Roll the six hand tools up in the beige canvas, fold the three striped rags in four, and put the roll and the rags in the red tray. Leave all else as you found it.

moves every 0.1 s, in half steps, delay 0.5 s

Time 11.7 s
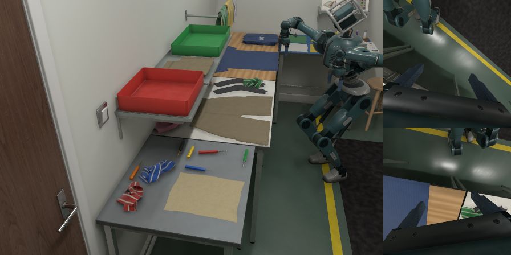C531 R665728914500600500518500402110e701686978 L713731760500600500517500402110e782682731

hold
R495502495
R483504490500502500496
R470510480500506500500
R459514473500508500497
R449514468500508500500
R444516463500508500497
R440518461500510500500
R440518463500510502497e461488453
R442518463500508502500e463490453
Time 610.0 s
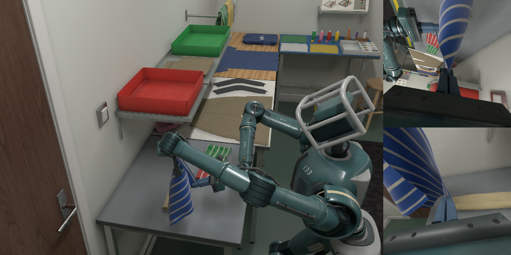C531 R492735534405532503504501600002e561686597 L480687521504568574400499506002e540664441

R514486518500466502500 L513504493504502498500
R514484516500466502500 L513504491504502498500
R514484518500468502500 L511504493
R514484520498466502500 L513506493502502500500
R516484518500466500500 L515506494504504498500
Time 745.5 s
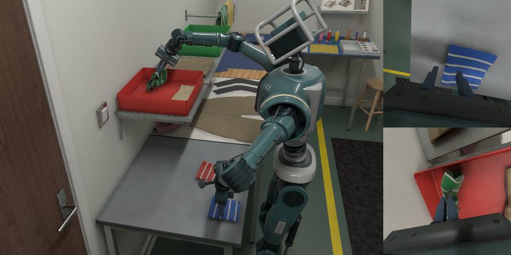C531 R450665668448585512582553480004e548633685 L523761522500600500523500597043e529665459

R523522493498500498500
R525522495500500496500
R525522495500500496500
R525522495
R523522495498500498500
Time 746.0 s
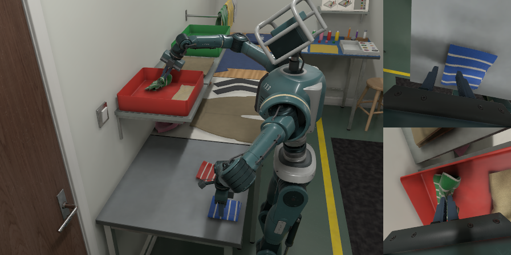C531 R457671667451586512584551480004e552635689 L523761522500600500523500597043e529665459

R519518494
R515514496498500498500
R510510497500500498500
hold
hold
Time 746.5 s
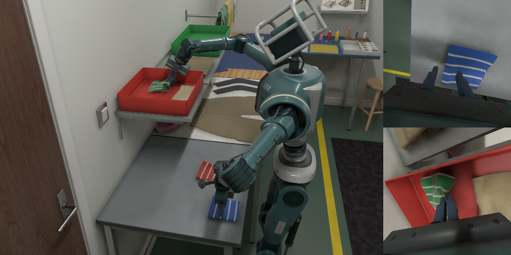C531 R464677665453587511585549479004e556637693 L523761522500600500523500597043e529665459

hold
R502500500
R502498500500500500510
R502498500500500500508
R504498498500500500510
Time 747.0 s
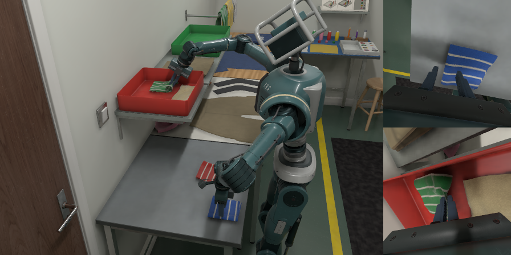C531 R467680664454588511586547479004e557638694 L523761522500600500523500597043e529665459

R504498498
R504496500500500500517
R504496500
hold
R502498498
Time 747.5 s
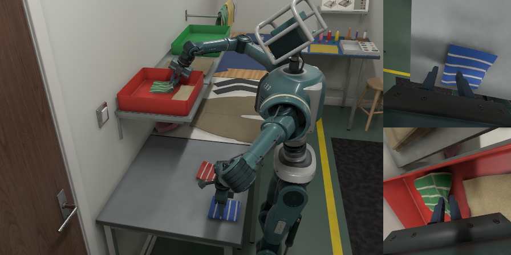C531 R467680664454588511586547479012e558638694 L523761522500600500523500597043e528665459

hold
R500500500
hold
hold
R502496498
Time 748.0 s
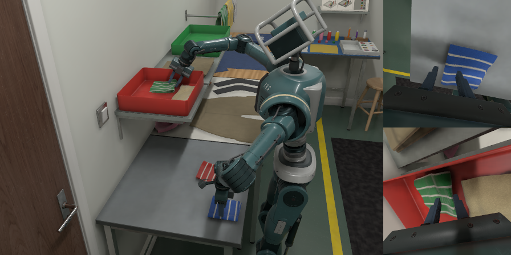C531 R468679664454588511586547479030e558638695 L523761522500600500523500597043e528665459

R504490498
R506484499
R506480497
R508476497
R510476497500500500503
R512474497
R512472497500500500504
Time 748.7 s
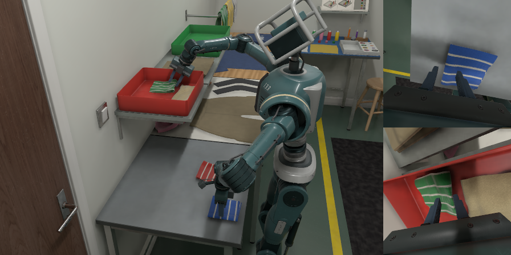C531 R469677664454588511586547479030e559638695 L523761522500600500523500597043e528665459

R512474497
R512476497
R512478497
R510480499
R506486499
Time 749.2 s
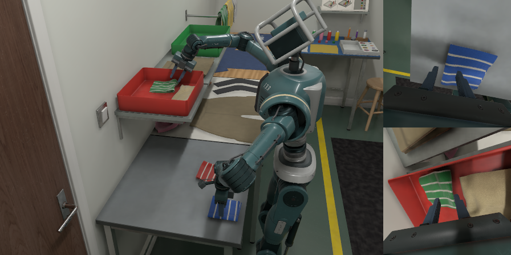C531 R472671663454588511586547479035e560635695 L523761522500600500523500597043e528665459

R504490498
hold
hold
hold
R497504506498500498500
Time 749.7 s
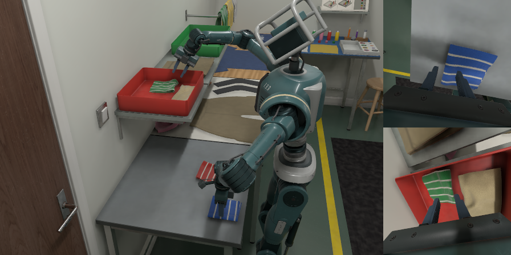C531 R475664662454588511586547479035e562633695 L523761522500600500523500597043e528665459

R495506509498500496494
R492510515499500492500
R492514519497500490492
R490516521497500488500e487496490
R489516523498500486494
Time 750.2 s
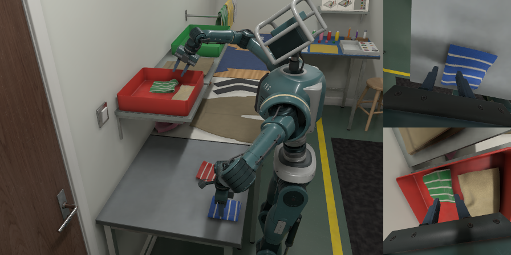C531 R475664662454588511586547479035e562633695 L523761522500600500523500597043e528665459

R489516523498500486500
R489518523498500486496
R488520521497500488500
R488522521497500490500
R490522515499500492500
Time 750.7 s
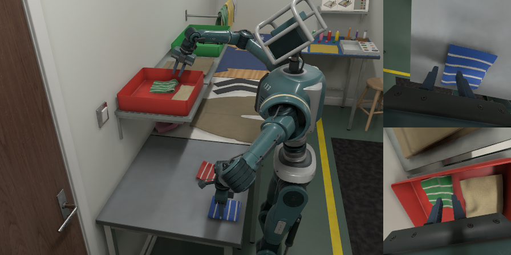C531 R473667667463592508590538478018e560633694 L523761522500600500523500597043e528665459

R493522511
R493516507500500498500
R495512505498500498500
hold
hold
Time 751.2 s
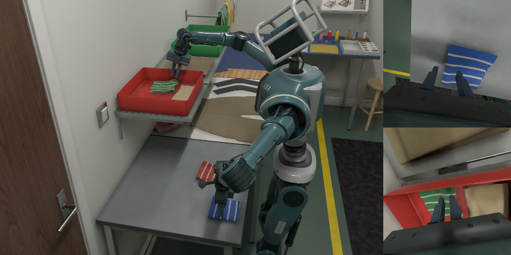C531 R470672673474596506594526478012e555634691 L523761522500600500523500597043e529665459

hold
R500500500
R500502500
R500506500
R500508500
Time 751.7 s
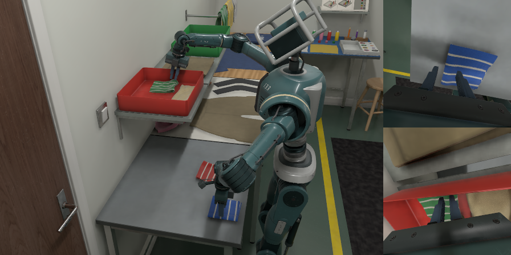C531 R469676674476597505594524477012e553636690 L523761522500600500523500597043e529665459

R500510500
R500510500
R500510500
R500512500502500500500
R502512500
R502512500
R500512500
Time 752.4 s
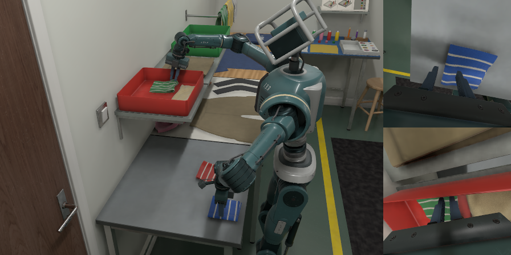C531 R468677674476597505594524477012e553637690 L523761522500600500523500597043e529665459

R500512498
R500512498
R502510500
R500500500
hold
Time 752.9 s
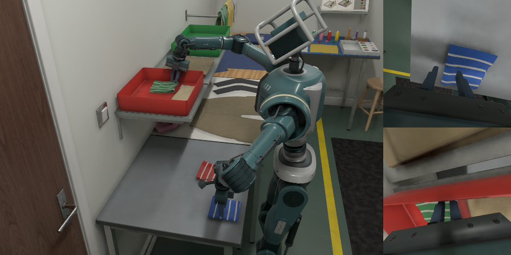C531 R469680675476597506594525477012e553638691 L523761522500600500523500597043e529665459

hold
hold
hold
hold
R500500500500500500503
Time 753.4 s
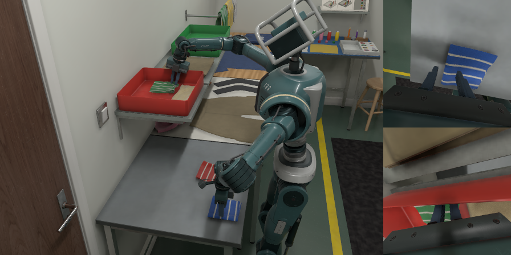C531 R469682674476597506594525477012e553638691 L523761522500600500523500597043e529665459

R502492498500500498503
R504482498500500498504
R505472495
R505466493500502500504
R507460489
R512456487500500500504
R514458484
